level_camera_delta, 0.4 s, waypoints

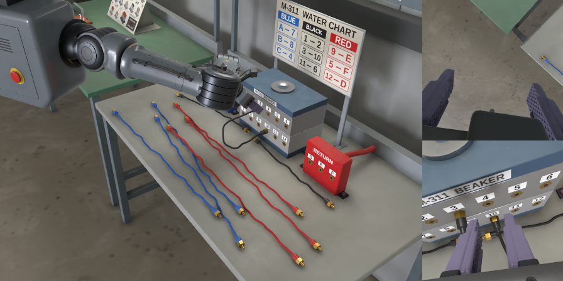R 155 805 1290, 63 72 30, 42 1 -91, 29. L -655 456 1771, 0 100 0, 90 0 -44, 94. Base. Camera 1771, -1 59 80, 100 1 0

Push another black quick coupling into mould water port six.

R571502392499557500523 L500500500 B500500500
